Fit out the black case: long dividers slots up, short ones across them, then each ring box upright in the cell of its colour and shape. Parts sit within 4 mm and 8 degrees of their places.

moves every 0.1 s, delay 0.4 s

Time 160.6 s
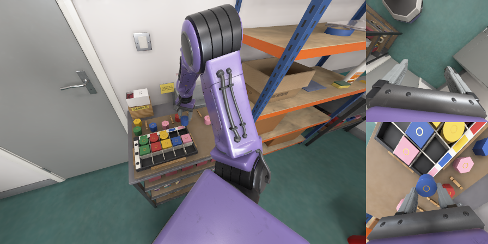C546 R500628375500600500405500532049e512517315 L363574211500600500437500422094e447509210 E450547

R493510494
hold
hold
hold
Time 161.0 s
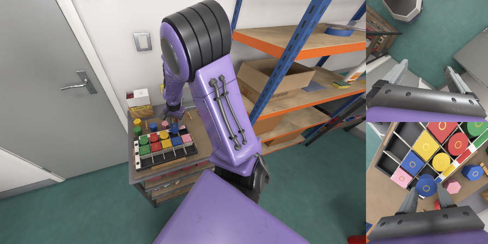C546 R488629364501600500405501532049e504516306 L363574211500600500437500422094e447509210 E450547

hold
hold
hold
R500507500
R500515500
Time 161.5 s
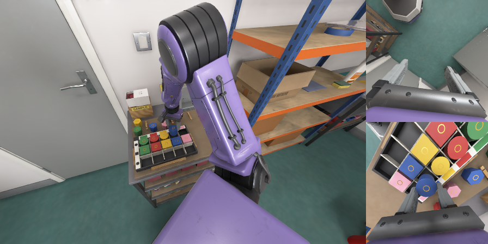C546 R486632362500600500405500532049e503516306 L363574211500600500437500422094e447509210 E450547

R500521499
R499524500501500500500
R499523500
R499521499
R500514499
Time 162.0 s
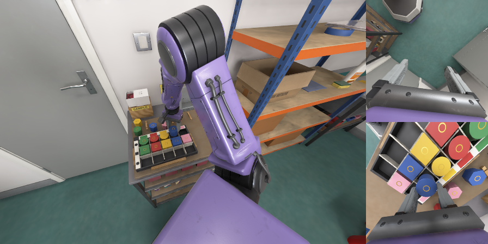C546 R486634362500600500405500532049e502517307 L363574211500600500437500422094e447509210 E450547

hold
hold
R500501500
hold
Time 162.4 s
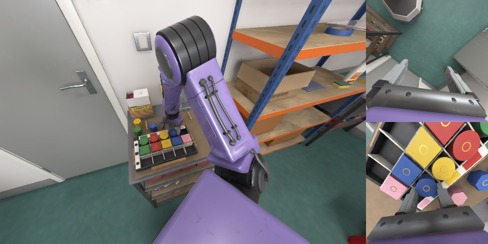C546 R486642362500600500405500532049e500520311 L363574211500600500437500422094e447509210 E450547

hold
R500501500500500500510
R500501500500500500507
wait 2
R501493501
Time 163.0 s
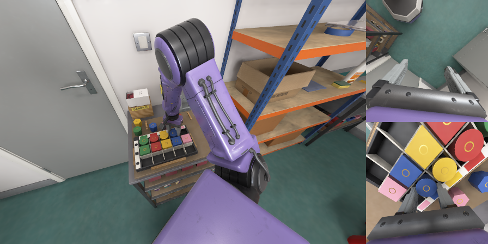C546 R486643362500600501405500532049e500521312 L363574211500600500437500422094e447509210 E450547

R503483502
R513476508
R528478516
R543485525
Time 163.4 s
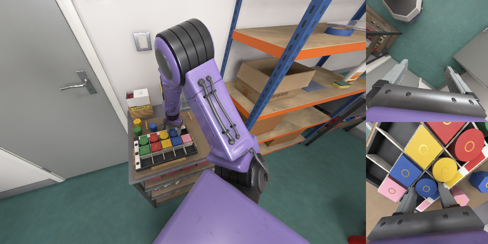C546 R486643362500600500405500532056e500521312 L363574211500600500437500422094e447509210 E450547

R555492531
R560497535
R563500536
R563500536500500500500
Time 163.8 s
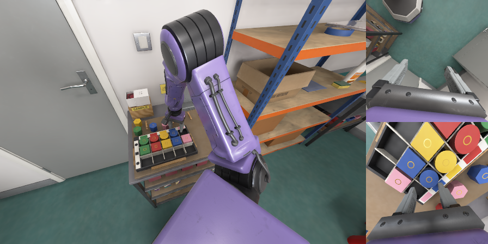C546 R491636365500600501405500531056e503518311 L363574211500600500437500422094e447509210 E450547

R563500536
R563500536
R564501536
R558503534
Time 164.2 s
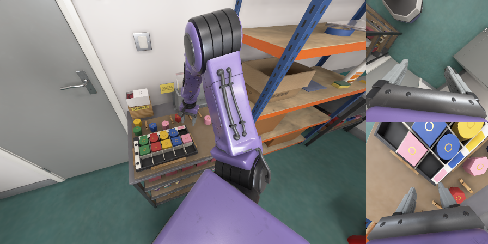C546 R509635376500600500405500532056e513518318 L363574211500600500437500422094e447509210 E450547

R549507528
R535510520
R519510511
R508508504
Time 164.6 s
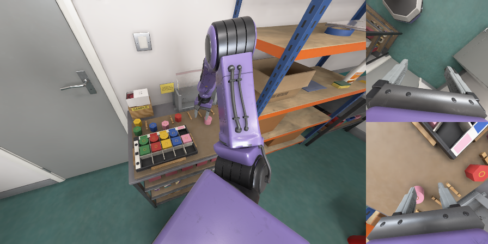C546 R529635388499600500405499532056e524521327 L363574211500600500437500422094e447509210 E450547

hold
hold
hold
hold
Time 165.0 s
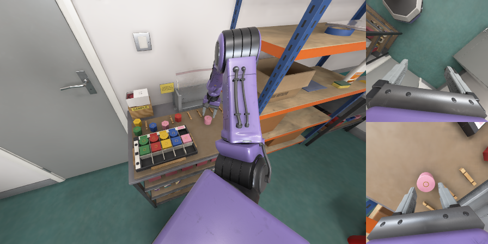C546 R540638394499600500405499532056e531526333 L363574211500600500437500422094e446509210 E450547

hold
R499504500
R499509499
R499514499
R500516499
R500512500
